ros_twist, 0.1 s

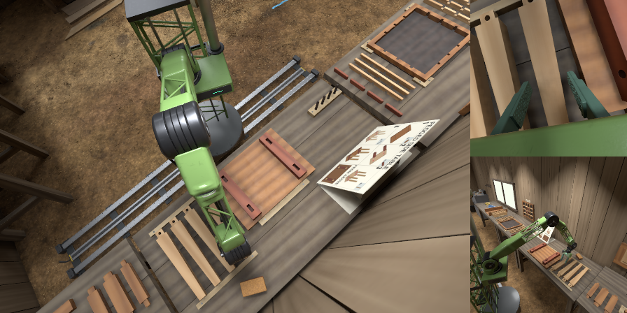R 831 8 43, -46 -18 -87, -37 93 0, 65. Base. Camera 993 157 1157, -39 -2 -92, 25 96 -13

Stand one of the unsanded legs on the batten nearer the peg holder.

twist: {linear: {x: -0.037, y: -0.018, z: -0.067}, angular: {x: 0.00, y: 0.00, z: 0.00}}
gripper: {position: 0.065}
cmd_vel: {linear: {x: 0.000, y: 0.000}, angular: {z: 0.00}}
